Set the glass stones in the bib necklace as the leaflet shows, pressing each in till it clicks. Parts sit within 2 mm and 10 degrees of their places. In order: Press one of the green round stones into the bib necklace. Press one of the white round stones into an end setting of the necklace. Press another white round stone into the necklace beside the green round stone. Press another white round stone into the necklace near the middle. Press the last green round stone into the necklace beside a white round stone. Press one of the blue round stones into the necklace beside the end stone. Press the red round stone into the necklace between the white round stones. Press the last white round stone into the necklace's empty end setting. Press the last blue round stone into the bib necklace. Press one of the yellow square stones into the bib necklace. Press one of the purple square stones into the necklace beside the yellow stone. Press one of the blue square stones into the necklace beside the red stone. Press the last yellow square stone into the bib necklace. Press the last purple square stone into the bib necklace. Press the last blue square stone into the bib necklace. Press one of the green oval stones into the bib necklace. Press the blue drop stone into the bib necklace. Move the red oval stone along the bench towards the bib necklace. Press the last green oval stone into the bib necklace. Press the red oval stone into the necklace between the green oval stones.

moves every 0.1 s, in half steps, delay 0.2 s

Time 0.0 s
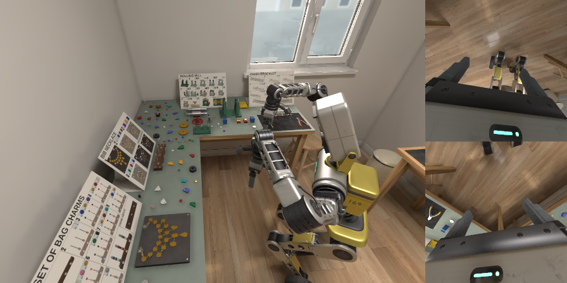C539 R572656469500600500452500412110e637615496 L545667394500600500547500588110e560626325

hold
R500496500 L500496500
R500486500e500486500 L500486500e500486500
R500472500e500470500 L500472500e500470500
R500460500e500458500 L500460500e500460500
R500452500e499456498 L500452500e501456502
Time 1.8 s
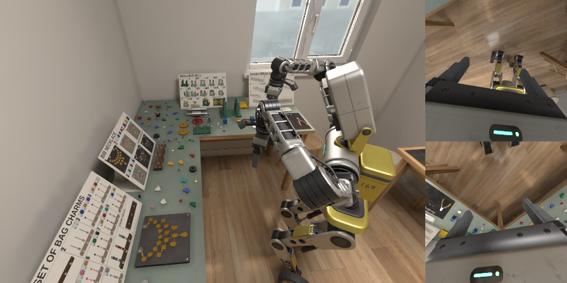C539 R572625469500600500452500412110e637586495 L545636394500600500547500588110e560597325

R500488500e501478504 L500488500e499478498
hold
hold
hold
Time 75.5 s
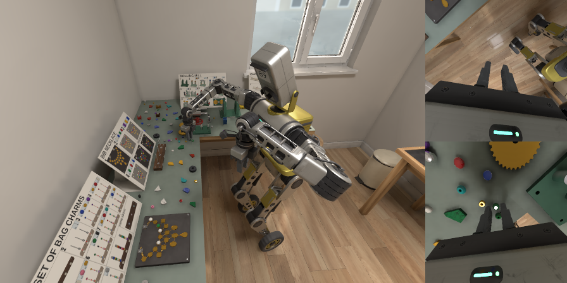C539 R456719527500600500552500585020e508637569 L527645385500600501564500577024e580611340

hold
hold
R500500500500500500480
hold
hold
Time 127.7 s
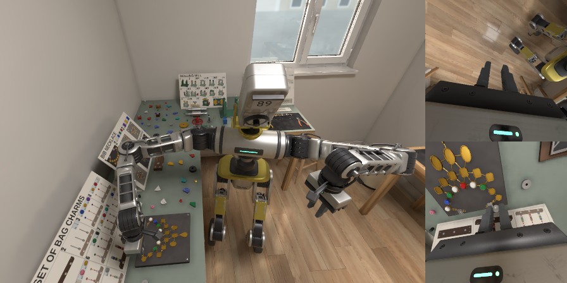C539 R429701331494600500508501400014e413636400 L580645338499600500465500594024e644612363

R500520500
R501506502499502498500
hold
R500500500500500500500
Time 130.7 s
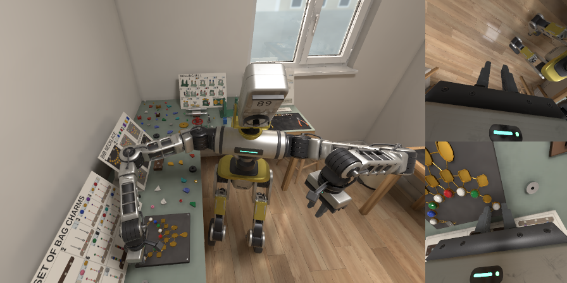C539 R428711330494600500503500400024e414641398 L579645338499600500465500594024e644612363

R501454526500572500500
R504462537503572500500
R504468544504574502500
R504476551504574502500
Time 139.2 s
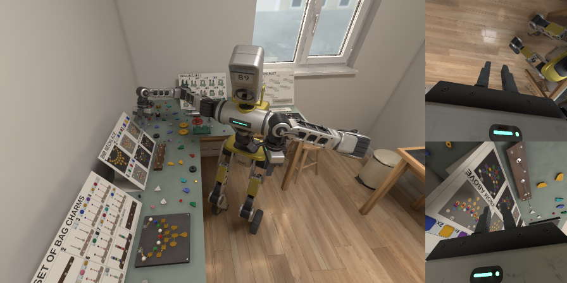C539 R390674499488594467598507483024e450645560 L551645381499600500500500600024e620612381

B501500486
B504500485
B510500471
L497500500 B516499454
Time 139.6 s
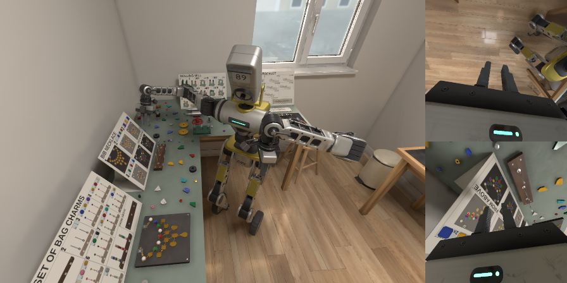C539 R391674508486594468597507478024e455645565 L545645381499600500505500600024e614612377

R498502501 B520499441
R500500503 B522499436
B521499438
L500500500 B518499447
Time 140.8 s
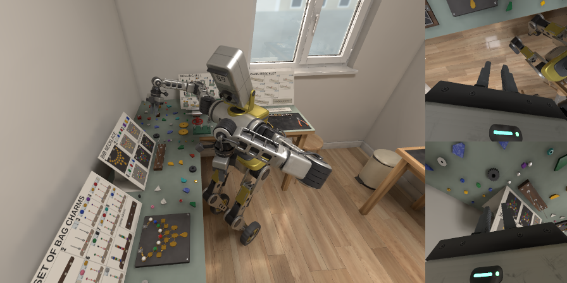C539 R396674540478594473587507451024e474645576 L508645374500600501533500594024e573612351

R480512497
R457524491
R430540484499500498500
R413550481
R404554480499500498500
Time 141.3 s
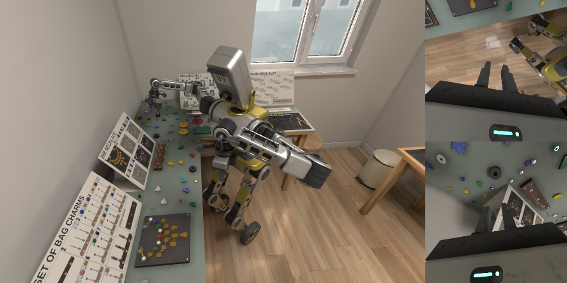C539 R392677539478594473587507451024e470644576 L508645374500600501533500594024e573612351

R403554478499500498500
R403556478
R407560480500500500500
R422568484500500500500
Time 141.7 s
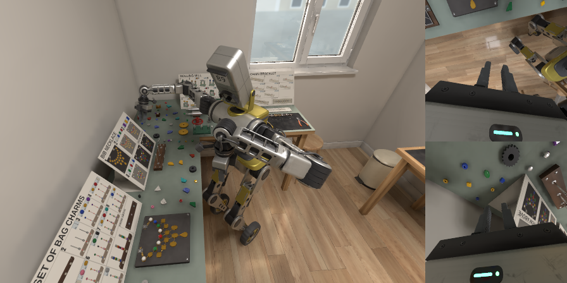C539 R373688535480594472587504451024e453640569 L507645374500600501533500594024e572612351

R437572488
R451558490
R458538493
R463522492
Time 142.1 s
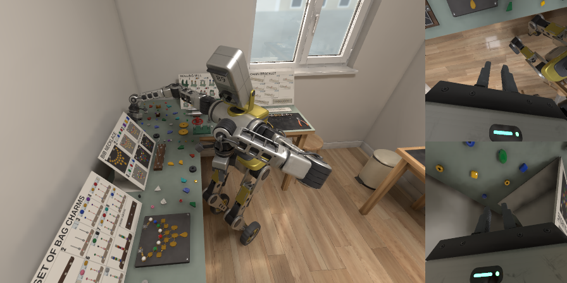C539 R356702531481594472587503452024e437639556 L507645374500600501533500594024e573612351

R465514493
R471510494
R479508498
R490504500
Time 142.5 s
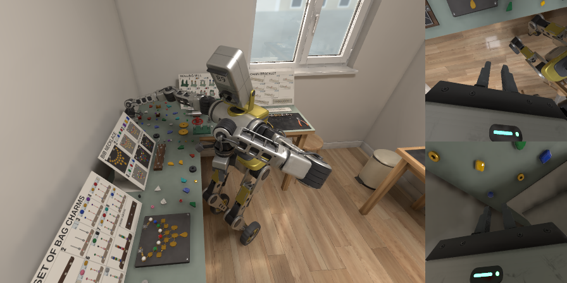C539 R348708529480594472587504451024e429640547 L507645374500600501533500594024e572612351

R497500500
hold
hold
R506498505
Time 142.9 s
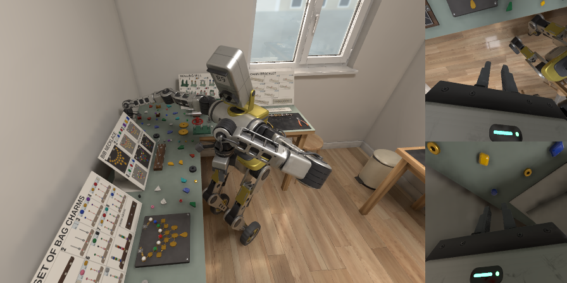C539 R345709529480594472587504451024e426641542 L507645374500600501533500594024e572612351

R514494512
R522490521
R525488524499504498500
R523488528499518498500
R514490530498536497500
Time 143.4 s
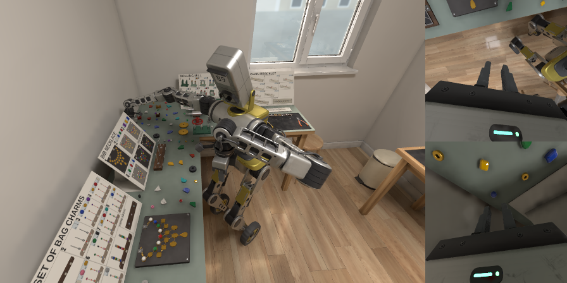C539 R348708531480594472587504451024e429640547 L507645374500600501533500594024e572612351

R499494526498552497500
R484500516498560497500
R479506498498550497500
R479510481498534497500
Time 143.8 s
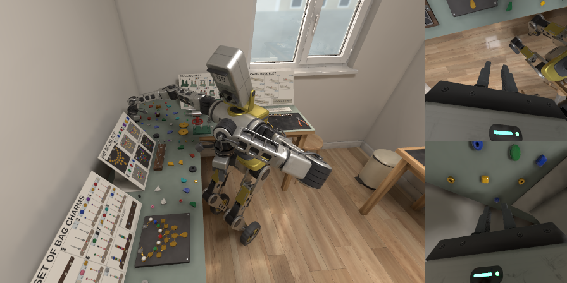C539 R350706537475594476573502432024e434639553 L508645374500600501533500594024e572612351

R482512471499518498500
R488512469
R493510476e488496487
R494508482e491494491
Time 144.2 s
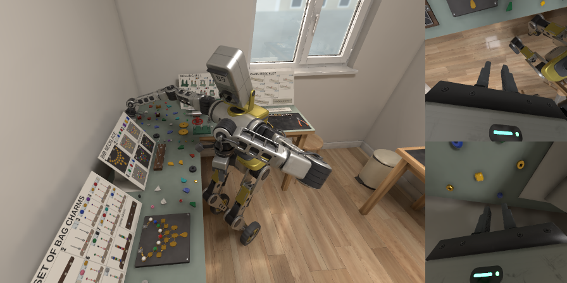C539 R346707534471594482552499415024e432640550 L507645374500600501533500594024e572612351

R496502491
hold
hold
hold
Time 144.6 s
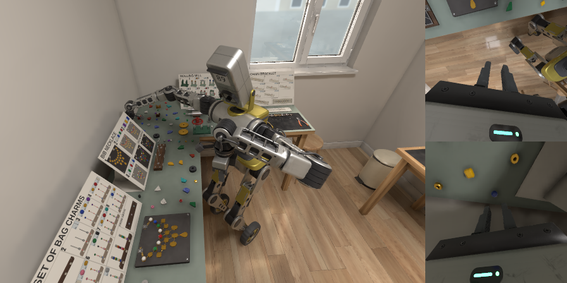C539 R345709530471594482552500415024e430639548 L507645374500600501533500594024e573612351

R500512500
R500524500
R500538500501500502500
R502546499
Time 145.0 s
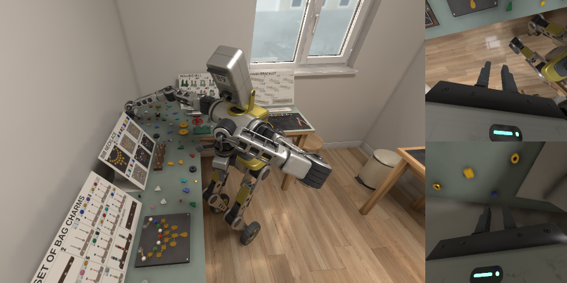C539 R345710530471594482552499415024e430639548 L508645374500600501533500594024e572612351

R502540499
R500528500
hold
R500504500
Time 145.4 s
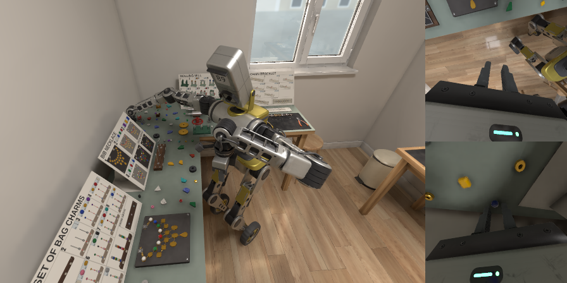C539 R345719530471594482552500415024e429641546 L507645374500600501533500594024e573612351

hold
hold
R500500500500500500476
hold
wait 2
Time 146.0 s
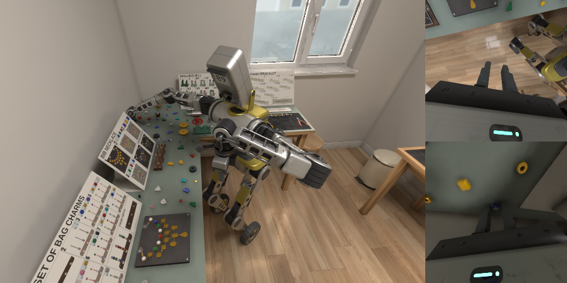C539 R345720530471594482552500415015e428642545 L507645374500600501533500594024e572612351

R500494500
R500486500
R502476503
R503468508
R504466517
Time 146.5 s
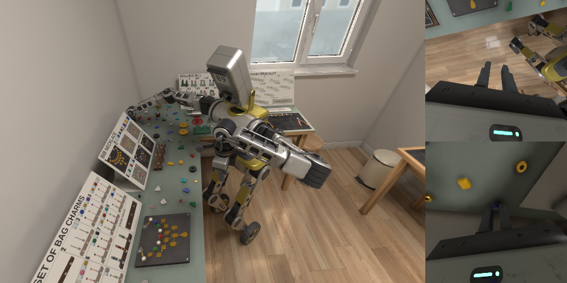C539 R345718530471594482552500415014e428642546 L507645374500600501533500594024e572612351

R506468523
R507456524
R507432517
R506414515
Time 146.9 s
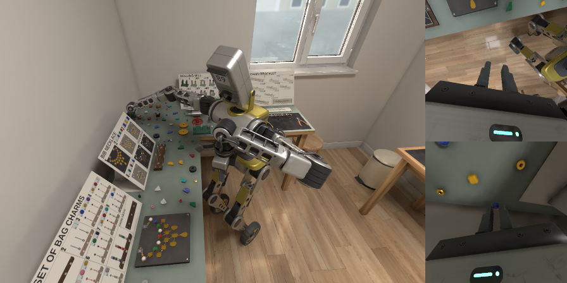C539 R346712533471594482552500415014e431640549 L507645374500600501533500594024e572612351

R507412520
R504432512
R496464491
R491490474
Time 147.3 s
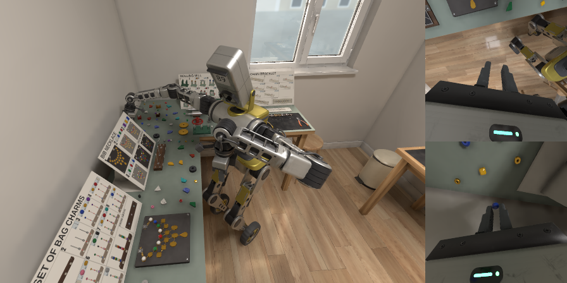C539 R347695537470594482552500415014e435638554 L507645374500600501533500594024e572612351

R488504467
R491508470
R492508479
R495506486
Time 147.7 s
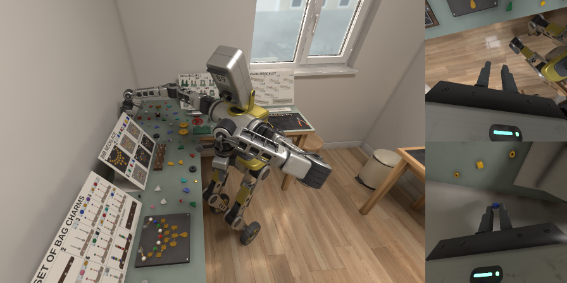C539 R346691533471594482552500415014e434637553 L507645374500600501533500594024e572612351

hold
hold
hold
hold
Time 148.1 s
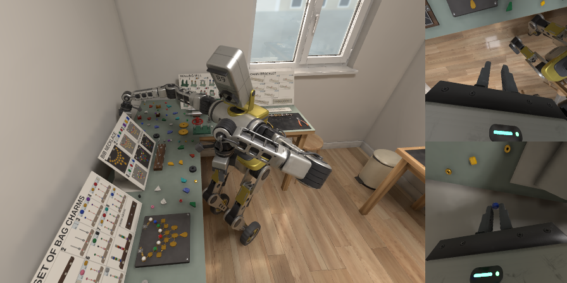C539 R345692530471594482552500415014e432637551 L507645374500600501533500594024e572612351

hold
hold
R501500502
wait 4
R504502499500496500500
R510508497500492500500
R518512494500486500500
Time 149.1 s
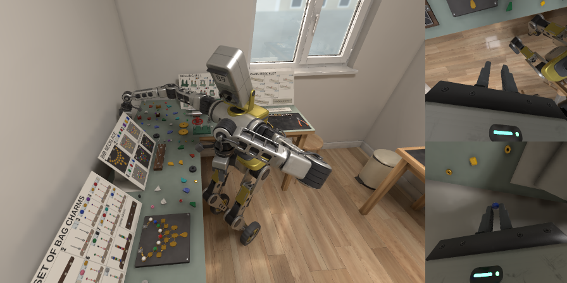C539 R345692530471594482552500415014e432637551 L507645374500600501533500594024e572612351

R525516494500480500500
R533516494500474500500
R539516492499470498500
R544514493499464498500
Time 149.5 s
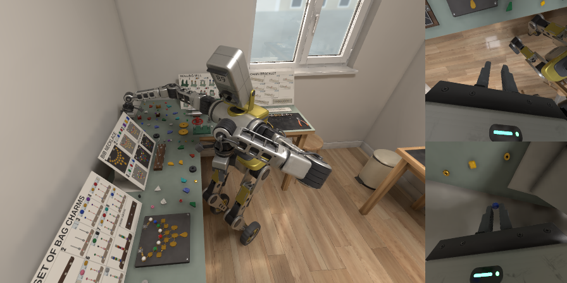C539 R349694529472594480560501420014e435638554 L507645374500600501533500594024e572612351

R550512494500460500500
R556506497500456500500e530494528 Le498500501
R561498496500452500500e529488526
R565490498500446500500e529480523 Le498498501
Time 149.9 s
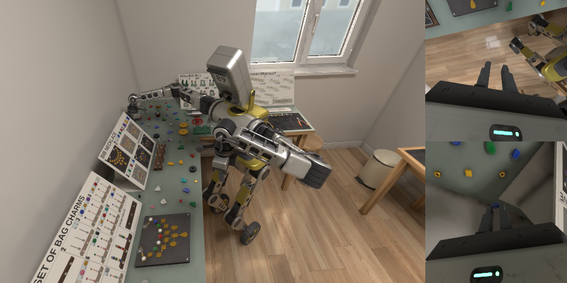C539 R358697528478594473578500438014e439639559 L507645374500600501533500594024e572612351

R565482495500444500500e528478519
R565476495499442498500e522474514
R566468492499438498500e524468513
R565464491500436500500e515462507
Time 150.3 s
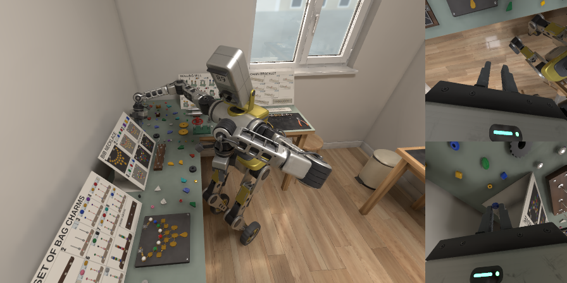C539 R371696527489594468596501471014e446635564 L507645374500600501533500594024e573612351

R563462485500436500500e515460504
R560460481500438500500e510462500
R559462480500440500500e508460497
R557464477499440498500e507454493
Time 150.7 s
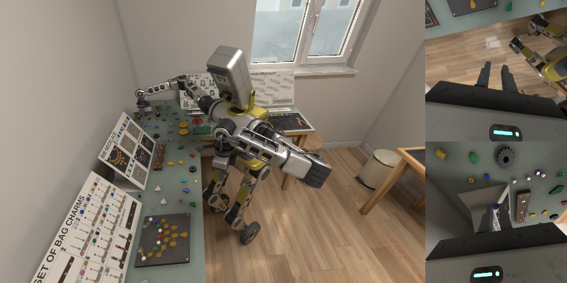C539 R385688525505594466599501516014e450627566 L507645374500600501533500594024e573612351

R554468476499442498500e501454487
R550472474500446500500e501460487
R547476473500448500500e502460486
R544478476500452500500e501460484
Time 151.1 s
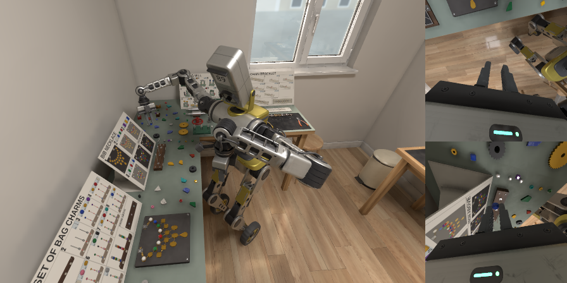C539 R397681521519594472582500557014e451618564 L507645374500600501533500594024e572612351

R538482478500458500500e501464484
R533486481499464498500e500470486
R528492485499470498500e501476487
R521494488500478500500e500482490
